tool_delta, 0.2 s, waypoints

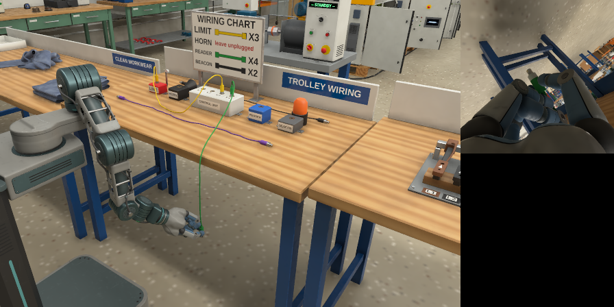R -115 925 1140, 74 60 30, 58 -80 17, 0, tips 0 22 127, 15 0 157, 0 -18 95, -15 0 157. Base. Camera 1468, 0 46 89, 100 0 0

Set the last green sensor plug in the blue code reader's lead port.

R465541457t500507493i480500488m500494502r520500488
